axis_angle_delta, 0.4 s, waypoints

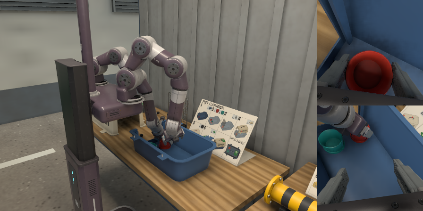R 287 -244 158, 47 53 -71, 87 -39 29, 88. L 384 -58 42, 58 19 -79, 30 -95 -1, 78. Base. Camera -496 -1148 780, 57 75 -33, 80 -60 0

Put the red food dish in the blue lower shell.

right position: 0.0 0.0 0.0; rotation: -0.89 -0.04 0.46 0.1
left position: 0.0 0.0 -0.4; rotation: -0.94 -0.02 -0.34 0.2; gripper: 6.8
base: 0.0 0.0 0.0
